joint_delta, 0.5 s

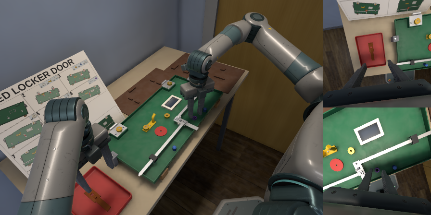R joints 106 27 -95 117 -76 86 -65, 495 -72 37, 0 0 -100, -44 -90 0, 34. L joints 122 63 -104 107 108 -100 49, 525 399 128, 0 0 -100, 9 -100 0, 80. Torso joints 548. Camera 166 491 686, 50 -53 -69, -76 -65 -5

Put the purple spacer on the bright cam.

R483500492505479492495500
